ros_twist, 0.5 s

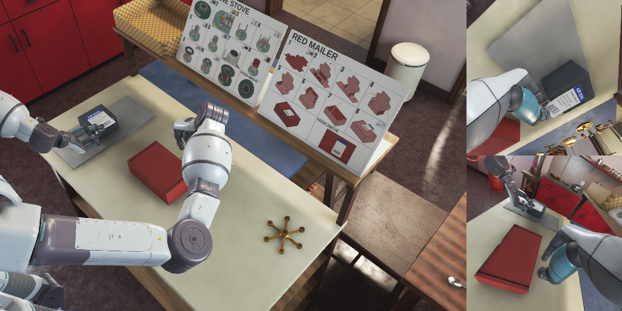R 695 -62 160, -10 2 -99, 12 99 0, 7, tips 21 38 153, 24 78 155, 9 54 93. L 566 313 88, 100 -3 -7, 7 -1 100, 0, tips 21 -45 153, 25 -67 155, 8 -54 93. Base. Camera 85 -883 1302, 47 45 -76, 69 -73 0

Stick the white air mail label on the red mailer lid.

right_twist: {linear: {x: 0.000, y: 0.000, z: 0.000}, angular: {x: 0.00, y: 0.00, z: 0.00}}
right_gripper: {position: 0.007}
right_thumb: {thumb_x: 0.000, thumb_y: 0.000, thumb_z: 0.000}
right_index: {index_x: 0.000, index_y: 0.000, index_z: 0.000}
right_middle: {middle_x: 0.000, middle_y: 0.000, middle_z: 0.000}
left_twist: {linear: {x: 0.000, y: 0.000, z: 0.000}, angular: {x: 0.00, y: 0.00, z: 0.00}}
left_gripper: {position: 0.000}
left_thumb: {thumb_x: 0.002, thumb_y: -0.015, thumb_z: -0.006}
left_index: {index_x: 0.005, index_y: 0.020, index_z: -0.007}
left_middle: {middle_x: 0.002, middle_y: 0.002, middle_z: -0.008}
cmd_vel: {linear: {x: 0.000, y: 0.000}, angular: {z: 0.000}}
